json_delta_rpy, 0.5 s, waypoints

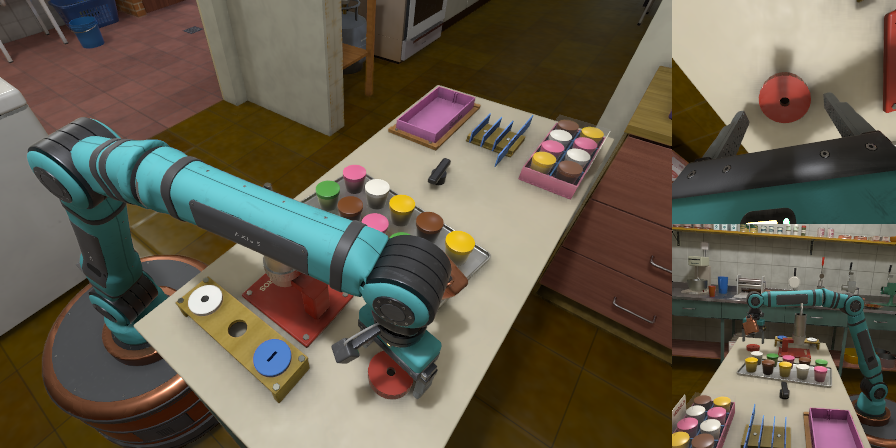R 855 -33 54, 0 0 -100, -91 41 0, 98. Base. Camera 898 -290 642, -31 61 -73, 91 41 -4

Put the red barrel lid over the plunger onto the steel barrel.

{"arm": {"position": {"x": -0.1, "y": 0.5, "z": -39.6}}, "base": {"forward": 0.0, "left": 0.1, "turn_left": 0.0}}
